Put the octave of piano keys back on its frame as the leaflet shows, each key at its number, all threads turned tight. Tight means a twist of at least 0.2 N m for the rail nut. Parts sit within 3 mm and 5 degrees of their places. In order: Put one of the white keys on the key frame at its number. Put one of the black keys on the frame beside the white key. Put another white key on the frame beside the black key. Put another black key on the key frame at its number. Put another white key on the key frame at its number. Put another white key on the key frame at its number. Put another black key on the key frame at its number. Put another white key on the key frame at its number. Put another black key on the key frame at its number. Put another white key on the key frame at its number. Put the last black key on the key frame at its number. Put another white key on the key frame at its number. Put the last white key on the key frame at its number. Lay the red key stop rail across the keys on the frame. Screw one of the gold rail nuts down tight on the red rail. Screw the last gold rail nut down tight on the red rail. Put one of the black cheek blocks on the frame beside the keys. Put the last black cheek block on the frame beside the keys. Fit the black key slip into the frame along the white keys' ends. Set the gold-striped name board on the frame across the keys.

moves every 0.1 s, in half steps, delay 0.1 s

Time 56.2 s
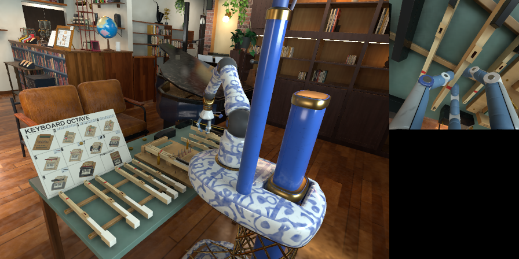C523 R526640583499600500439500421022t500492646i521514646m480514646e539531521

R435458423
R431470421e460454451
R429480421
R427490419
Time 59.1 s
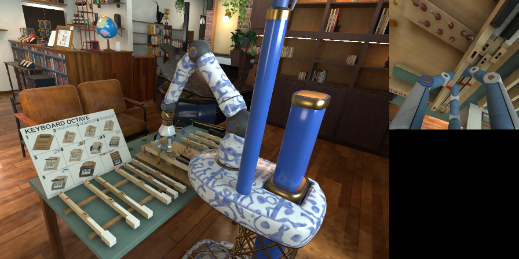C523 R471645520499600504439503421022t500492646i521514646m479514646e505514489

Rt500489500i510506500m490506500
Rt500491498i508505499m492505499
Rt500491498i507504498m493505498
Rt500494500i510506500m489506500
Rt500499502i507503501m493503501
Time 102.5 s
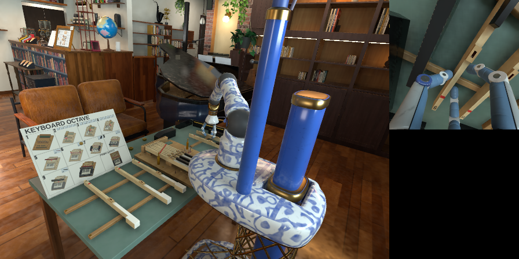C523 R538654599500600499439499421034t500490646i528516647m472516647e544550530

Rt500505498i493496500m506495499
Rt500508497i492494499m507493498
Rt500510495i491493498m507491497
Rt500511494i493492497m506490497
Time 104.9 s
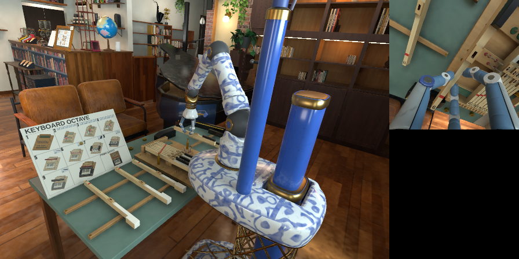C523 R499632554500600501440501420023t500492647i520514646m478513646e524513502

R433520421
R440522430
R456516450500498498500e463504477
R474510469
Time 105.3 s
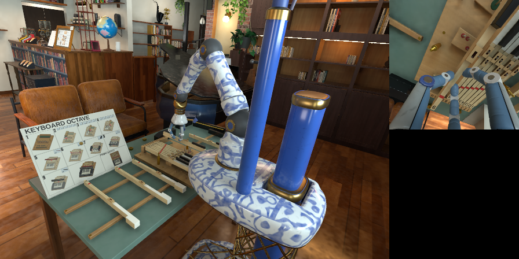C523 R485636537501600501441501420023t500492647i520514646m478513646e516512495

R488504484
hold
hold
hold
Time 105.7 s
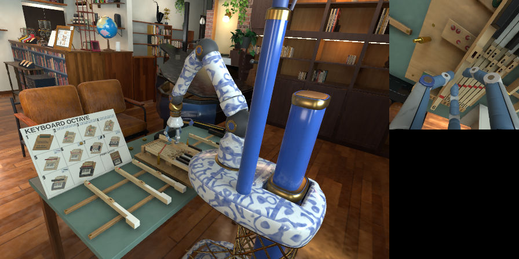C523 R481638533501600502441502419023t500492647i520514646m478513646e512512493

R500508500502500496500
R498516500507502495500
R496522500507502495500
R500524500
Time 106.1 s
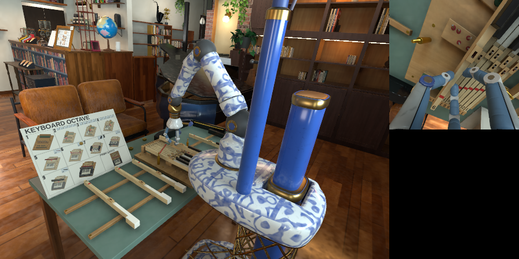C523 R481640533504600504441506420023t500492647i520514646m478513646e510513492

R502522500503500504500
R502516498507500509500
R502508496
hold
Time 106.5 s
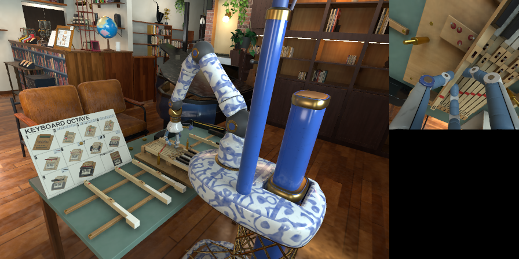C523 R481644533501600508440507420023t500492647i520514646m478513646e508515493

hold
hold
Rt500490500i510505500m490506500
Rt500491498i509505499
Rt500491498i508505498m491505499
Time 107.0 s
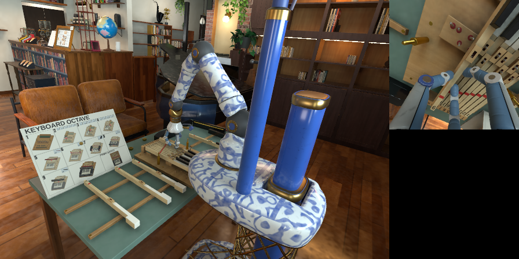C523 R481645533501600508440507420029t500488646i524515645m475515646e508515493

R500500500t500492499i510506499m490506499
Rt500497501i507503501m495503500
Rt500500502i505501502m497501501
Rt500503502
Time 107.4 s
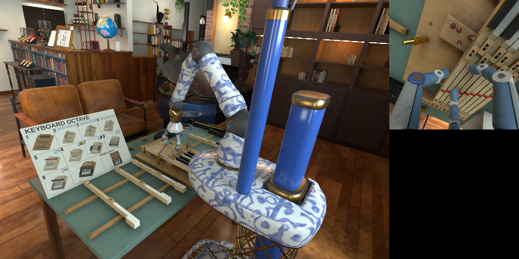C523 R481645533501600508440507420051t500480645i534521645m465521645e508515493

Rm501499501
Ri499499501
hold
hold
R500488500
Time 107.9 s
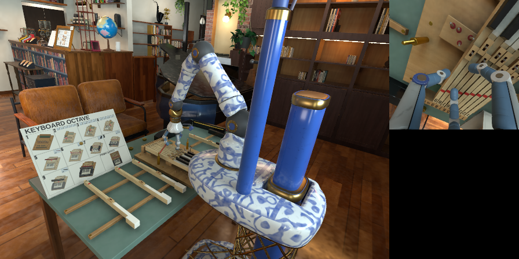C523 R481645533501600508440507420048t500483647i534520647m466520646e508515493

R498474498
R492458483
R480450463498500500500
R463464439496500501500
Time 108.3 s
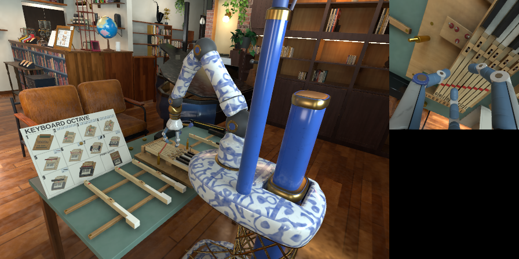C523 R480638531501600508440507420048t500483647i534520647m466520646e510512490

R451486419
R445496411494500499500
R445498409494502499500
R447498409494502499500
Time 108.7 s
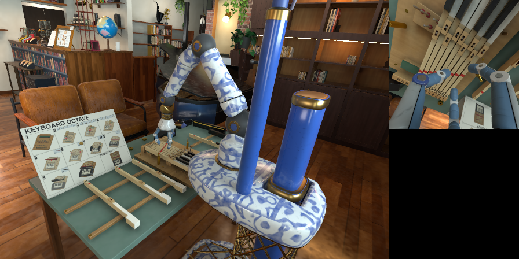C523 R470635514501600505440504420048t500483647i534520647m466520646e508508481

R445500409494500499500
R447510411494500501500
R450522417494500501500e462516467
R460540431e455526476
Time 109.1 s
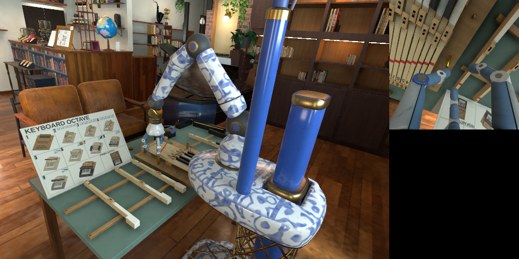C523 R458636495501600501439502420048t500483647i534520647m466520646e502508474

R468550446496500500500e455532488
R482546470
R494532487
R500516498
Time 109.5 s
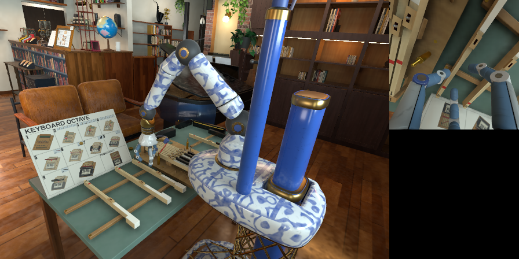C523 R453645486502600499439501421048t500483647i534520647m466520646e493514470

hold
hold
hold
hold
R500506500
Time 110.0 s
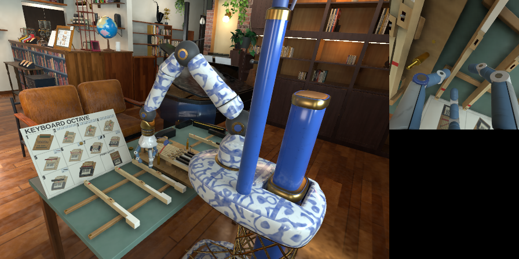C523 R453647486501600499439500421048t500483647i534520647m466520646e492516470

R500516500500502500500
R500526498
R500530498
R500526500
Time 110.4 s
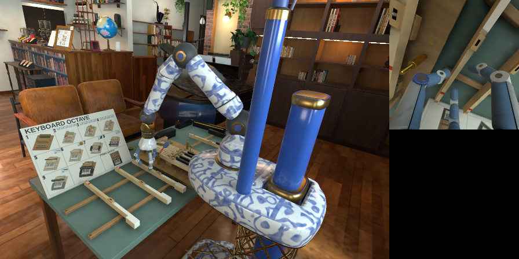C523 R453651485501600499439500421048t500483647i534520647m466520646e490518471

R500518500
R500510500
hold
R500500500
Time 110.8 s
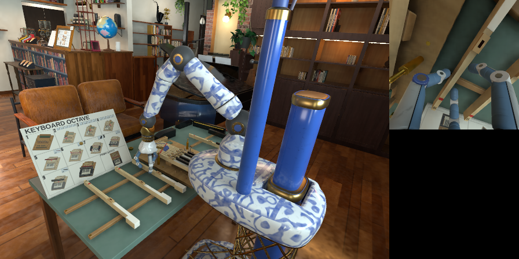C523 R453654485501600499439500421048t500483647i534520647m466520646e488520472

hold
Rt500510499i491495500m509494500
Rt500511499i489494500m510494500
Rm510494500
Rt500504499
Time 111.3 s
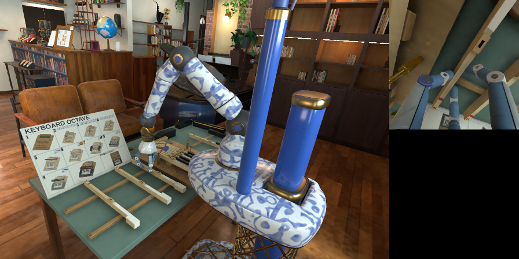C523 R453654485501600499439500421031t500491647i526516647m473516647e488520472

Rt500506497i495496499m507496499
Rt500508496i494495499m508494499
Rt500510495i494493498m508492498
Rt500511494i494492497m506491498
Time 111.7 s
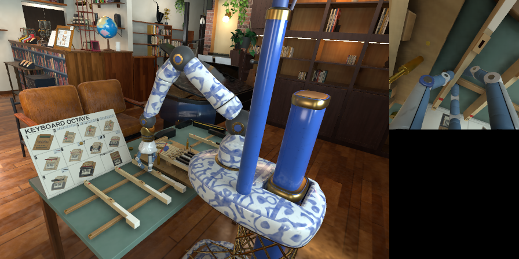C523 R453654485501600499439500421024t500492646i522515647m479515647e488520472

Rt500513493i496491497m503490497
Rt500514493i497491497m501489497
hold
hold
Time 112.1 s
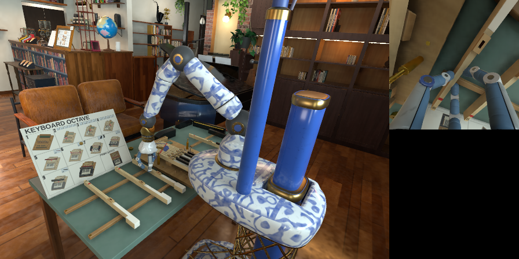C523 R453654485501600499439500421023t500492646i521514647m479514647e488520472

R500486500
R502468502
R507442511
R513422522
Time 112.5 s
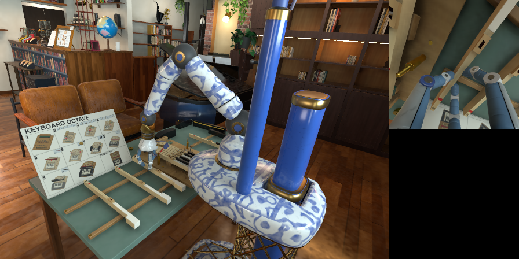C523 R453650486501600499439500421023t500492647i522514647m479513647e490518471

R527418544500500500500
R540426565
R550450583
R555474593
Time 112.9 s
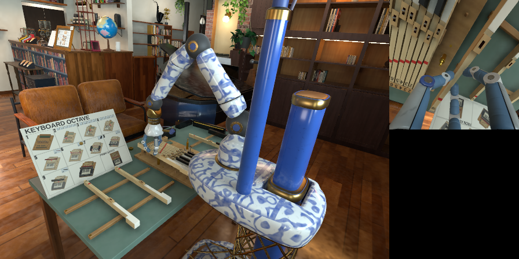C523 R459634496500600500439500421023t500492647i521514647m479513647e502508473

R558494598500498500500
R560504600
R560508598500500500500e522510547
R560508598e520514547
